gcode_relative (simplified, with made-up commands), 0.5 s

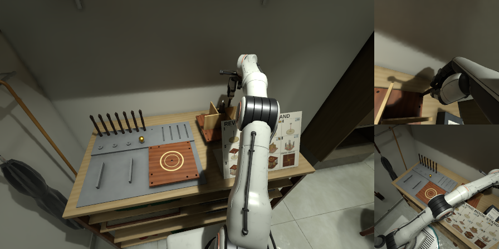R 836 -311 1015, 0 0 -100, 94 -34 0, 4, tips 22 53 176, 34 78 178, 9 77 178, -14 60 80, -31 59 72. Base. Camera 25 139 1568, 72 -14 -67, -19 -98 0

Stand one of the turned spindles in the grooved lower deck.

G91 G1 X0.0 Y0.0 Z0.0 A0.0 B0.0 C0.0 S11.1
M100 (thumb) -0.7 -10.9 2.1
M100 (index) 1.4 8.3 1.8
M100 (middle) 0.2 7.1 1.6
